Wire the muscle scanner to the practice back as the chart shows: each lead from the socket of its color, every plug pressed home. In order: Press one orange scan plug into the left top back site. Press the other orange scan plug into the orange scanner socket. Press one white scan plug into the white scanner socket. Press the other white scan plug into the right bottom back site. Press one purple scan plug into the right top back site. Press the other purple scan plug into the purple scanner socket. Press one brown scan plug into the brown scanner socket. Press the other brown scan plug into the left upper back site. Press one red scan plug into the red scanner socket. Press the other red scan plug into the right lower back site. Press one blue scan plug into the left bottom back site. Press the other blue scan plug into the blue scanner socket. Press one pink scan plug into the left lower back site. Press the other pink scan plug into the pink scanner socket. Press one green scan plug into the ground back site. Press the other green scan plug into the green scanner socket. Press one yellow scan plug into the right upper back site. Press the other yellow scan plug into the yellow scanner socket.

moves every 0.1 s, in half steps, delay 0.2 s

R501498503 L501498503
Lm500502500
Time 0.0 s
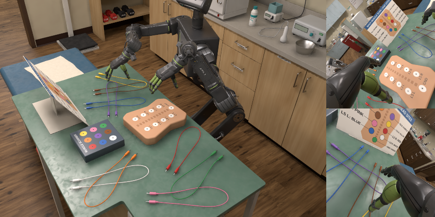C539 R434754637499600500402499481096t515488623i521606624m504606625r487607622l472604602e453722718 L500714556500600499598500519096t515512623i521394624m504394625r487393622l472396602e570722542

Li498500500m500519499r500511501l500502501
Li496500500m500544485r500542494l502524507
L503496503i495500500m502555462r502563467l506554496
Lm502541456r503551448l507561468
Li498500500m502518469l505539455
Ll501511465
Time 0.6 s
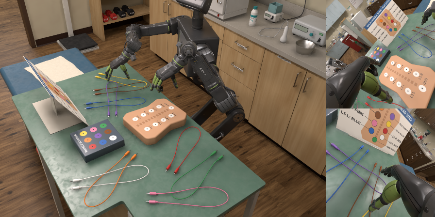C539 R434754637499600500402499481096t515488623i521606624m504606625r487607622l472604602e453722718 L500714556500600499598500519076t515512623i517395624m505447599r488449603l476437606e570722542

Lm500501494l500499484
Lm500500495r500500495l500499494
R502494519 Ll501500497
R501486547e494478541
R500478577500502500500e494468572
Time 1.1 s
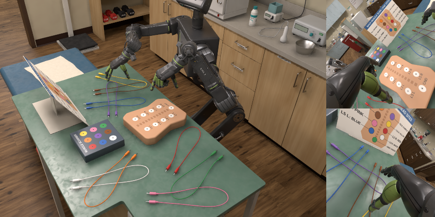C539 R434754637499600500402499481096t515488623i521606624m504606625r487607622l472604602e453722718 L500714556500600499598500519072t515512623i516395624m506456575r490460568l478461561e570722542

R500472601500504500500e500480592
R501470613500504500500e508488598
R501468615500504500500e515488606
R498470616501504498500e523490603
R498470616501504498500e533490605
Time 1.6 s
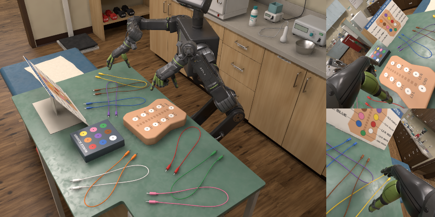C539 R434748662499600500401499483096t515488623i521606624m504606625r487607622l472604602e453717738 L500714556500600499598500519072t515512623i516395624m506456574r490460566l479461560e571722542

R501468615501506498500
R501468615500506500500
R498472616501504498500
R498470616501504498500
R501468615500506500500
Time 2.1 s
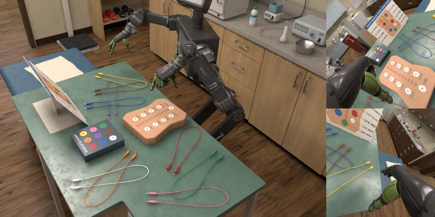C539 R433740693499600500401499488096t515488623i521606624m504606625r487607622l472604602e463714767 L500714556500600499598500519072t515512623i516395624m506456574r490460566l479461560e571722542

R501468615500506500500
R499470614500506500500
R497470613500506500500
R497470613
R499470614501504498500
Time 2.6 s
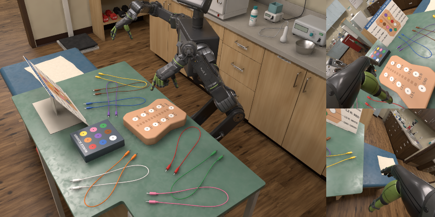C539 R433732725500600500400499493096t515488623i521606624m504606625r487607622l472604602e484712791 L500714556500600499598500519072t515512623i516395624m506456574r490460566l479461560e571722542

R499472609
R497474598500504500500
R498478581
R499482561
R499490537
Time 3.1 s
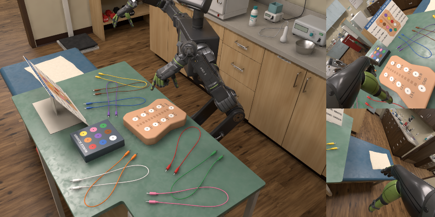C539 R432724754500600499400500497096t515488623i521606624m504606625r487607622l472604602e506709802 L501713557500600499598500519072t515512623i516395624m506456574r490460566l479461560e571722542

R500496515
hold
hold
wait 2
B499501499
B496506494
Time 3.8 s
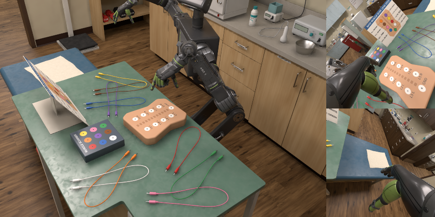C539 R432723761500600500400500497096t515488623i521606624m504606625r487607622l472604602e511708803 L501714556500600499598500519072t515512623i516395624m506456574r490460566l479461560e571722542

B490516484
R504494495 B483527473
B478537464
B473545457
B470550451
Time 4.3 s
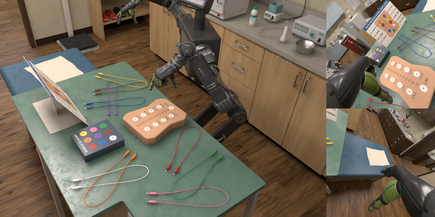C539 R441724762501600499400501501096t515488623i521606624m504606625r487607622l472604602e522708799 L499713555501600498599499515072t515512623i516394624m506456574r490460566l479461560e570722536

B469553448
B469554448
B470552450
B473547454
B476540461
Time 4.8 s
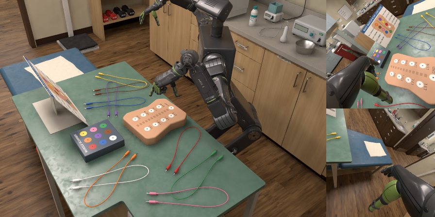C539 R480723755500600500402500520096t515488623i521606624m504606625r487607622l472604602e566708778 L499713540500600499600500496072t515512623i516394624m506456574r490460566l479461560e564722510

B481531469
B487522478
B493511489
hold
hold
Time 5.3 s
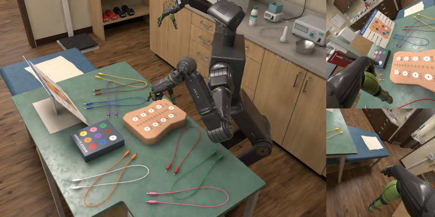C539 R507722745500600500406500533096t515488623i521606624m504606625r487607622l472604602e595708757 L497714530500600499598500483072t515512623i516395624m506456574r490460566l479461560e556721492

hold
hold
hold
hold
hold
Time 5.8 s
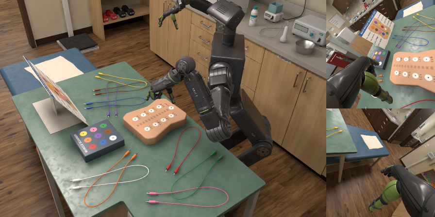C539 R507723746500600500406500534096t515488623i521606624m504606625r487607622l472604602e596708756 L496713531500600499598500482072t515512623i516394624m506456574r490460566l479461560e556722492

hold
L496500498t500499500i500501500
L484512482503502499500t500488501i500511501
L469528462505506498500t500488501i500512501
L452544441510510498500t500487499i500515495
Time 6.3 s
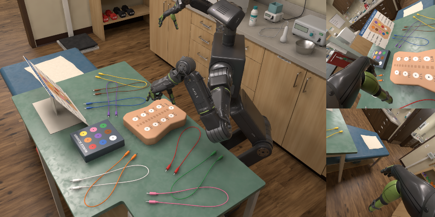C539 R507723745500600500406500534096t515488623i521606624m504606625r487607622l472604602e596708756 L496714530500600499598500482071t515512623i516395624m506456574r490460566l479461560e556722492

L439554426512514497500t500489493i500514487
L434560422514518498500t500487486i500514483
L435566424517520497500t501489485i501511488
L442574430518520495500t501488489i501510495
L448582437518522495500t501488494i501510499
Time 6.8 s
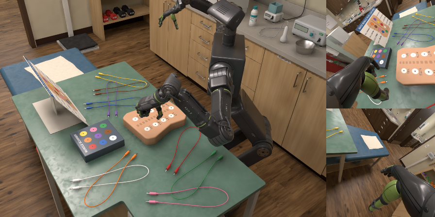C539 R507723745500600500406500534096t515488623i521606624m504606625r487607622l472604602e596708756 L482726514504600509596499471038t515491618i516420613m506456574r490460566l479461560e558727492

L457594450516520494500i501505500e482462496
L466602463514518493500t500497499i500504500e477454498
L477600474511516494500i500502500e471450502
L484588482508512497500
L492570490504506500500t501497500
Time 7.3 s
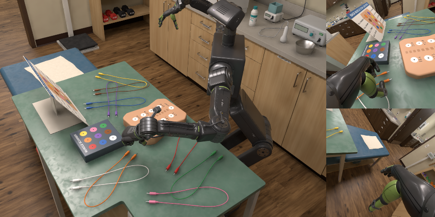C539 R507723745500600500406500534096t515488623i521606624m504606625r487607622l472604602e596708756 L469750500515596524588499452017t517476606i517431608m506456574r490460566l479461560e553719492

L496550494t501500500
L499528497t501496499i501505498m500500499r500499498l500500499
Lt500498500i500501500m500500501r500499500
Lt500496499i501504499m500500499r500500499
Lt500499501i500498501m500500501r500500501
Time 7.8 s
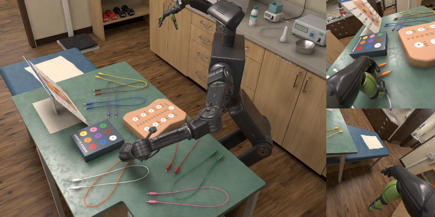C539 R507723745500600500406500534096t515488623i521606624m504606625r487607622l472604602e596708756 L467768496518594528585500447015t517475606i517434607m506456574r490460566l479461560e546709493

hold
hold
L501496503
L500494504
hold
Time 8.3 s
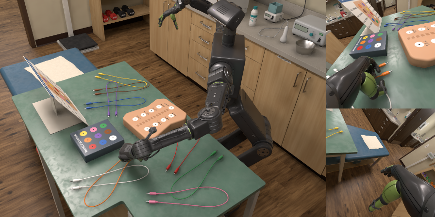C539 R507723745500600500406500534096t515488623i521606624m504606625r487607622l472604602e596708756 L467768496517595527585500447012t517472607i518434608m506457574r490460566l479461559e546709493

hold
hold
L496512505500504500500
L489524506500506500500
L484526506
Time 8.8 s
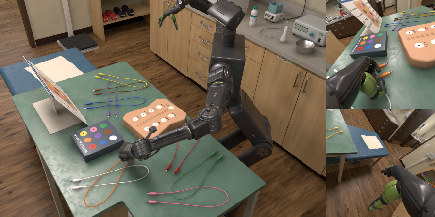C539 R507723745500600500406500533096t515488623i521606624m504606625r487607622l472604602e596708756 L467768497517595528585500447013t517472607i518433608m506457574r490460566l479461559e547709493

L484522506
L493518501500500500500
L502514496
L507512494
L511510496
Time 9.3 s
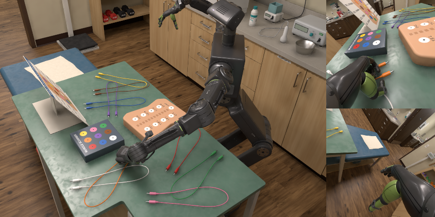C539 R507723745500600500406500534096t515488623i521606624m504606625r487607622l472604602e596708756 L464774498519594527583500445013t517473607i518433608m506457574r490460566l479461559e538704496

L508506497t500501500
Li499500500
hold
hold
Lt499502501
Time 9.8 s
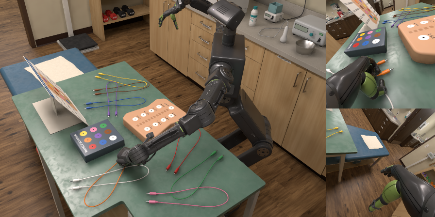C539 R507723746500600500406500534096t515488623i521606624m504606625r487607622l472604602e596708756 L464776498518594527583500445012t518472606i517434607m506457574r490460566l479461559e538705496

hold
Lt499503502
Li499499501
Lt500497501i500504501
hold
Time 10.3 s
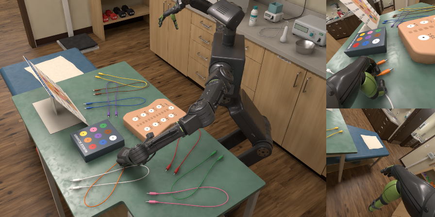C539 R507723746500600500406500534096t515488623i521606624m504606625r487607622l472604602e596708756 L464776498518595527583500445012t517472606i517434607m506457574r490460566l479461559e538705496

Li501505500
Lt500497500i501505500
Lt500497500i501505500
Lt499501500i500505500
Lt499503500i500505500
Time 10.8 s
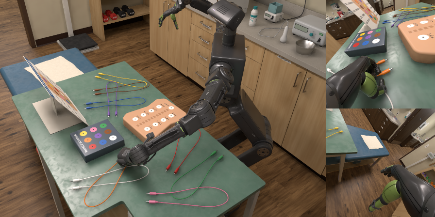C539 R508723745500600500406500533096t515488623i521606624m504606625r487607622l472604602e596708756 L465775497518595527583500445006t518469606i518439608m506457574r490460566l479461559e538705496

Li500504500
Li500504501
Li500504501
Li501504501
Li501504500
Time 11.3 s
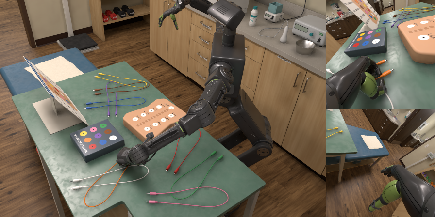C539 R507723746500600500406500534096t515488623i521606624m504606625r487607622l472604602e596708756 L464776498518595527583500445004t518471606i519445607m506457574r490460566l479461559e538705496

Li501504499
Lt500500501i499500500
Lt500495499i500504497m500500498r500500498l500500499
Lt500490497i501508495m500500497r500500497l500500498
Lt501487495i503511492m500500497l501500497
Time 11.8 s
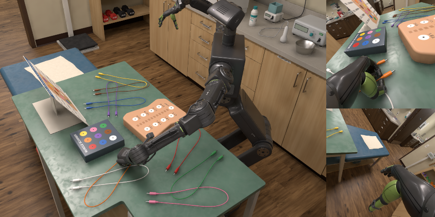C539 R507723745500600500406500534096t515488623i521606624m504606625r487607622l472604602e596708756 L464776497518595527583500445001t518470605i519450607m506457574r490460566l479461559e538705496

Lt501488495i503512492m500500497r500500497
L502500501t501488495m500500497r500500497l501499497
L502492501i503513492m500500497
L501482503t501488494i503513491m500500497r500500497l500500498
L501472503t500491495i502510493m500500497r500500497l500500498
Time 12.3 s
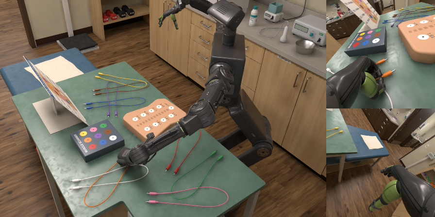C539 R507723745500600500406500533096t515488623i521606624m504606625r487607622l472604602e596708756 L465776497518594527583500445000t518465606i520451607m506456569r491460561l479460555e538705496

L502464501t500494497i501507495m500500497l500500498
L502458501m500500497r499499497l500499498
L501466503m500500497
Li500507495m500499498l500499499
L502496501
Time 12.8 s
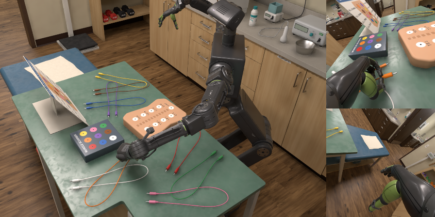C539 R507723745500600500406500534096t515488623i521606624m504606625r487607622l472604602e596708756 L465767497518595527583500445000t517465607i521451608m506456565r490459557l479460552e541705495

Lt501495497i500507496m500499499r500498499l500499499
Lt501496498i500505497m500500501r500498500l500499500
Lm500500502r500499501l500500501
hold
Lt501495497i502507496m500500501
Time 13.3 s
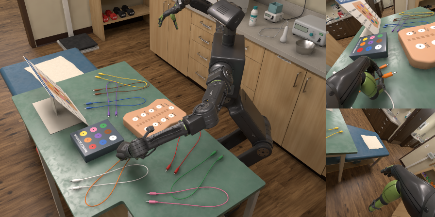C539 R507723745500600500406500534096t515488623i521606624m504606625r487607622l472604602e596708756 L465766497518594527583500445000t517466607i519451608m506456563r490458557l478458551e542704494

L501494503
L500472504497504503500t501494496i502507495m500500499r500499499l500500499
L503446508493512506500
L504430515486526511500t501493496i502508494m500499498l500499499
L505426522478536519500i502508495r500500499
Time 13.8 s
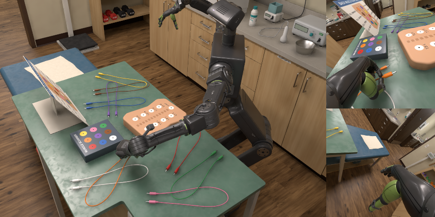C539 R507723745500600500406500534096t515488623i521606624m504606625r487607622l472604602e596708756 L465762497518595525582500443000t517466607i519451608m506456564r490457557l478459552e543705494

L505430522476540524500t501492496i502509494
L507436523478542525500t501490495i502510493
L510446526481544527500t501494496i502507495
L510452531483544527500
L512462536485542528500
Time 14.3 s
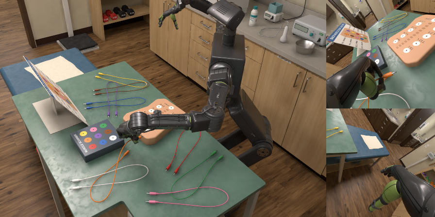C539 R507723745500600500406500534096t515488623i521606624m504606625r487607622l472604602e596708756 L466744502502600501557500418000t517465607i520451608m506455563r490457556l478458551e547707493

L514468542489542530500
L515476544492542532500e509542500
L514482546494542532500e513542501
L516490547496542533500t501492496i502508494e512546503
L515492549498542534500t501491495i502509493
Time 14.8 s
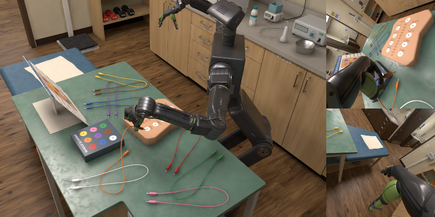C539 R507723745500600500406500533096t515488623i521606624m504606625r487607622l472604602e596708756 L468736512471596494520500402000t517466607i519451608m506455563r490457556l478458551e550717492

L517496550500542533500t501490494i502511492
L517498550505542533500t502488494i503512492
L517502550507542532500t502487493i503513491
L518504552510542531500t502486492i503513490
L519508555513542530500
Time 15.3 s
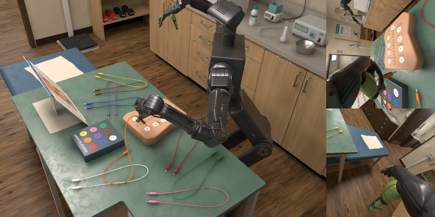C539 R507723745500600500406500534096t515488623i521606624m504606625r487607622l472604602e596708756 L471734526443581512479500402000t517465607i520451608m506455563r490457556l478458551e553731494

L518514557515542531500
L516530551516538527500e506550520
L514544542514534522500
L511548525509522513500t502488493i503511491
L504544511506510507500t501492496i502508494
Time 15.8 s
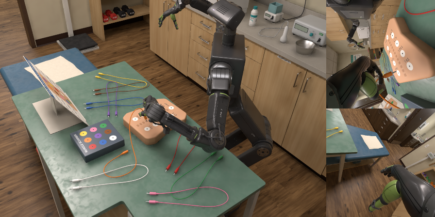C539 R507723745500600500406500534096t515488623i521606624m504606625r487607622l472604602e596708756 L476739542434560545444500417000t517465607i520452608m506455563r490457556l478458551e554745499

L501526503504504502500t501493497i502507495
L500508500
Lt501494497i501506496
Li502507495
hold
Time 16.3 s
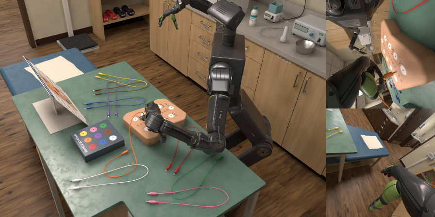C539 R507723745500600500406500534096t515488623i521606624m504606625r487607622l472604602e596708756 L476746545435554553437501422000t517466607i519451608m506455563r490457556l478458551e555752503

hold
L501498498
L502500496
hold
hold
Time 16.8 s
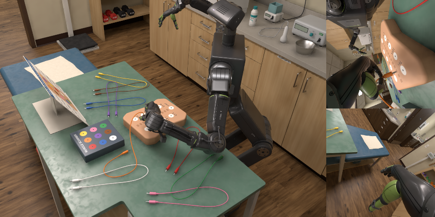C539 R507723745500600500406500534096t515488623i521606624m504606625r487607622l472604602e596708756 L476746545435555553437501422000t517466607i519451608m506455563r490457556l478458551e555752503

L500498500
hold
L502504496
L503514488
L503518488
L501512498
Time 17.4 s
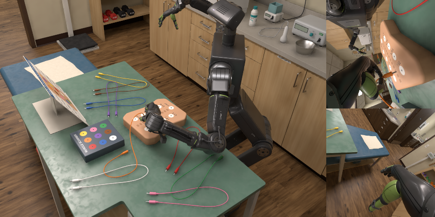C539 R507723745500600500406500534096t515488623i521606624m504606625r487607622l472604602e596708756 L477747544435555553437501422000t517466607i519451608m506455563r490457556l478458551e555752503

L498508504
L498506505
L498506504
L500506500
L504504495
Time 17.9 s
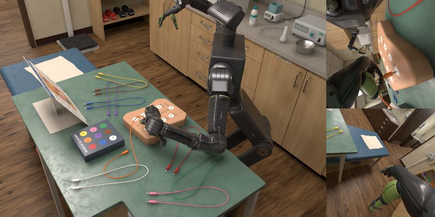C539 R507723745500600500406500534096t515488623i521606624m504606625r487607622l472604602e596708756 L476751543435555553437501422000t517466607i519451608m506455563r490457556l478458551e556754504

L507502490
L510502487t501493496
L511502485t502491495i502509493
L509504484498500499500t502490494i503511492
L509504484t502488494
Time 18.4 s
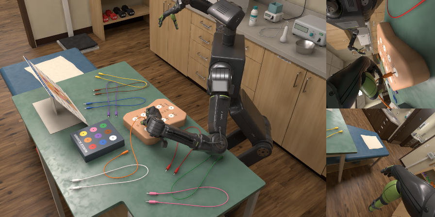C539 R508723746500600500406500534096t515488623i521606624m504606625r487607622l472604602e596708756 L478751542435554553437500422000t517465607i519451608m506455563r490457556l478458551e557755504

L508504488497500497500t502487493i503513490
L503504493492500490500t502486492i503514489
L501504498486500483500
L500502500484500482500e490460478
L498502499489500486500
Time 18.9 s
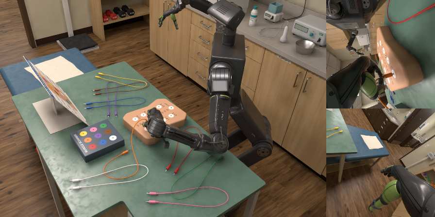C539 R508723746500600500406500534096t515488623i521606624m504606625r487607622l472604602e596708756 L480752539438560550437500422000t517465607i519450609m506455563r490457556l478458551e558753503

L499502497494500493500
hold
hold
hold
hold
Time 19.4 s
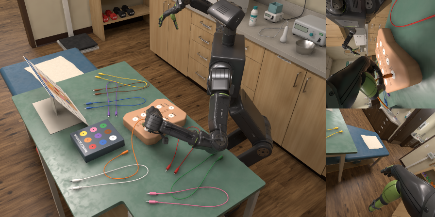C539 R507723746500600500406500534096t515488623i521606624m504606625r487607622l472604602e596708756 L480752539443568546437500422000t517465607i519450609m506455563r490457556l478458551e556747500

L500508500t503481488i505519484
L500514500t503480488i505520483
L501518498t503480487
L501520498
L499516497
hold
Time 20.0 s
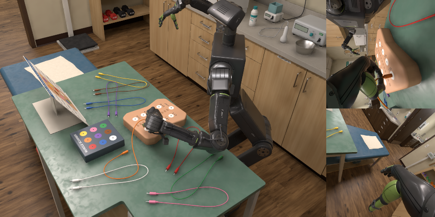C539 R508723746500600500406500534096t515488623i521606624m504606625r487607622l472604602e596708756 L480754539442568546437499422000t517465606i519450609m506455563r490457556l478458551e557748500

hold
L497516497
L497518497
L497518497
L498518499
hold
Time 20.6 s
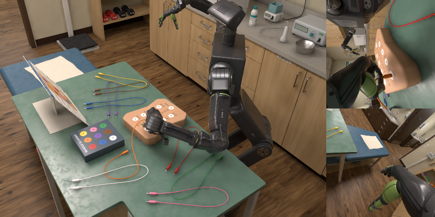C539 R508723746500600500406500534096t515488623i521606624m504606625r487607622l472604602e596708756 L480754539442568546437499422000t516465606i519450609m506455563r490457556l478458551e557748500

L501518498
hold
L499518497
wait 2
L498506499t504482490i504518485m500500501l500501500
L500498500t504491495i502505493m500502503r500500503l501502503
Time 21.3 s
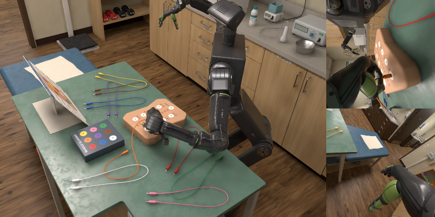C539 R508723746500600500406500534096t515488623i521606624m504606625r487607622l472604602e596708756 L480754539442568546437499422000t515465606i519449609m506455563r490457556l478458551e557748500

L500496500t502502499i499491498m500501506r500503505l501502506
Lt502507501i498485499m500500506r500502505l501502507
Lt501508502i496484501m500500506r500501503
Lt500506501i498492500m500500506r500500502
Li499498500r500500502l500500502
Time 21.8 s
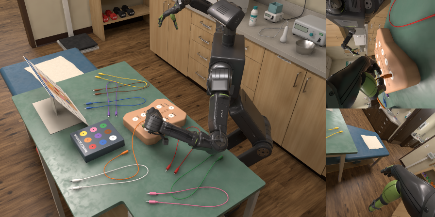C539 R507723745500600500406500533096t515488623i521606624m504606625r487607622l472604602e596708756 L480754539443568545437500422006t518468606i519439608m506456569r490459561l478461557e557748500

Lt500500499m500500503r500500502
L503496499t500499499r500500503
L513478491t500496499i500503499m500500499r500500502l501500500
L524456480t499500500i500501500m499500500r500500502
L525436478t500497499i501503499m500500499r500501500
